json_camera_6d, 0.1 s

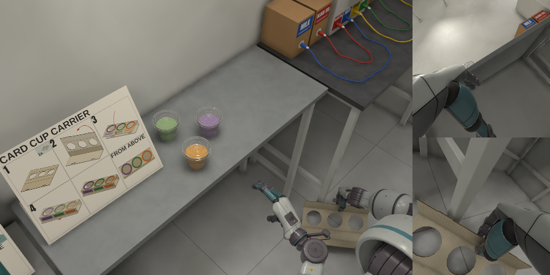R 687 354 2171, -2 72 70, 14 -69 71, 8, tips 22 42 153, 30 72 155, 6 69 155. L 209 230 1501, -51 -12 85, 33 89 32, 119, tips 22 14 152, 30 -130 153, 6 -131 154. Base. Camera 1982, 0 -65 -76
{"right": {"position": [0.687, 0.354, 2.171], "rotation": [-0.990, -0.110, 0.086, 0.139, -0.686, 0.714], "gripper": 0.008, "thumb": [0.022, 0.042, 0.153], "index": [0.030, 0.072, 0.155], "middle": [0.006, 0.069, 0.155]}, "left": {"position": [0.209, 0.230, 1.501], "rotation": [0.799, -0.442, 0.408, 0.327, 0.888, 0.322], "gripper": 0.119, "thumb": [0.022, 0.014, 0.152], "index": [0.030, -0.130, 0.153], "middle": [0.006, -0.131, 0.154]}, "base": [0.000, 0.000, 0.000]}

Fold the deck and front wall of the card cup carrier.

{"right": {"position": [0.687, 0.354, 2.171], "rotation": [-0.990, -0.110, 0.086, 0.139, -0.686, 0.714], "gripper": 0.000, "thumb": [0.022, 0.046, 0.153], "index": [0.030, 0.067, 0.155], "middle": [0.006, 0.064, 0.155]}, "left": {"position": [0.209, 0.230, 1.501], "rotation": [0.799, -0.442, 0.408, 0.327, 0.888, 0.322], "gripper": 0.119, "thumb": [0.022, 0.014, 0.152], "index": [0.030, -0.130, 0.154], "middle": [0.006, -0.131, 0.155]}, "base": [0.000, 0.000, 0.000]}
